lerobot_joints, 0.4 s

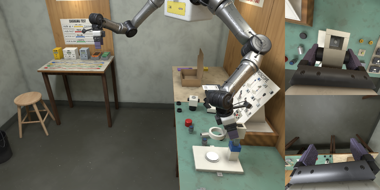R joints 35 25 -26 95 -141 114 51, 541 -254 1204, 1 0 -100, -39 -92 -1, 94. L joints -25 50 7 78 39 -82 -40, 176 656 979, -35 20 -91, 50 87 0, 76. Torso joints 668. Base. Camera 836 1172 1587, -34 -80 -49, -91 41 -3
{"right_j1.pos": 35.3, "right_j2.pos": 25.5, "right_j3.pos": -26.3, "right_j4.pos": 94.8, "right_j5.pos": -141.1, "right_j6.pos": 114.3, "right_j7.pos": 51.3, "right_grip.pos": 100, "left_j1.pos": -24.7, "left_j2.pos": 49.8, "left_j3.pos": 7.2, "left_j4.pos": 78.5, "left_j5.pos": 38.7, "left_j6.pos": -81.8, "left_j7.pos": -39.8, "left_grip.pos": 81, "t1.pos": 667.6, "forward.pos": 0.0, "left.pos": 0.0, "turn_left.pos": 0.0}

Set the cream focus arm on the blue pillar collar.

{"right_j1.pos": 35.3, "right_j2.pos": 25.4, "right_j3.pos": -26.3, "right_j4.pos": 94.7, "right_j5.pos": -141.1, "right_j6.pos": 114.2, "right_j7.pos": 51.3, "right_grip.pos": 100, "left_j1.pos": -18.3, "left_j2.pos": 46.6, "left_j3.pos": 2.2, "left_j4.pos": 68.9, "left_j5.pos": 35.8, "left_j6.pos": -76.6, "left_j7.pos": -42.2, "left_grip.pos": 70, "t1.pos": 667.8, "forward.pos": 0.0, "left.pos": -0.1, "turn_left.pos": 0.0}
